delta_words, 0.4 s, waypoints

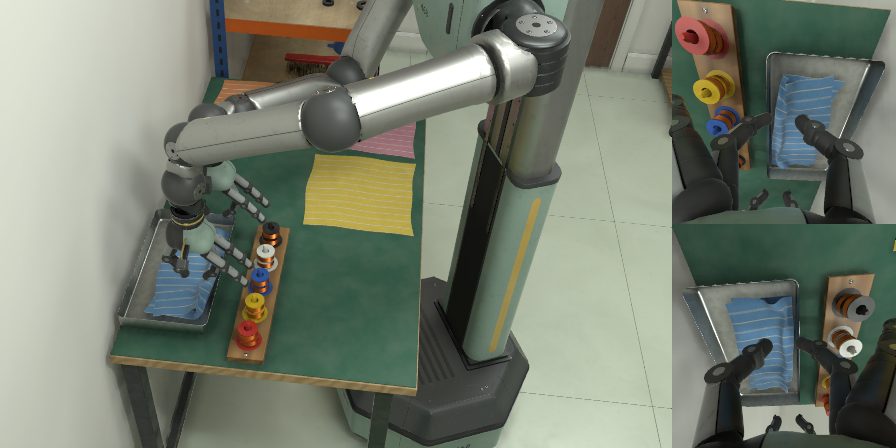R -205 1181 1196, 0 100 1, 100 0 -10, 26, tips 0 -23 145, 23 103 129, 0 21 147, -23 102 129. L -226 1181 1022, 0 100 0, -99 0 11, 26, tips 0 22 145, 23 -103 129, 0 -21 147, -23 -103 129. Base. Camera 1294, 3 71 70, 100 -4 0

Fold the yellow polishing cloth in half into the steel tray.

R right 5 away 5 open 15t500491500i500500500m500509500r500500500 L right 6 away 5 open 14t500509500i500500499m500492500r500500500 B500500500
